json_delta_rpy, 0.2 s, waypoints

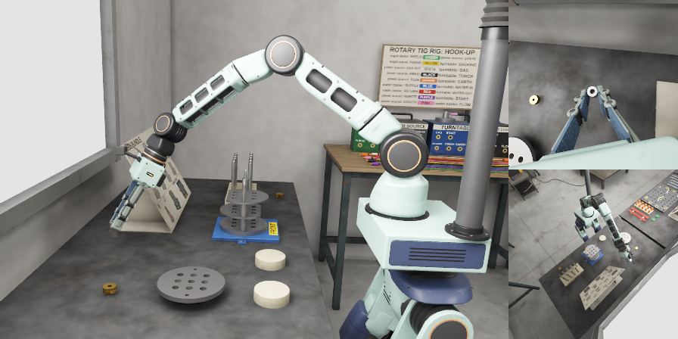R 734 -67 948, 46 21 -86, 41 -91 0, 21. Base. Camera 371 1029 1360, 1 -97 -23, -100 -2 4

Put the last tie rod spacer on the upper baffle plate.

{"arm": {"position": {"x": -39.6, "y": -25.5, "z": 22.8}, "rotation": {"roll": 0.0, "pitch": 0.4, "yaw": 5.5}, "grip": 0.00}, "base": {"forward": 0.4, "left": -0.3, "turn_left": 0.0}}
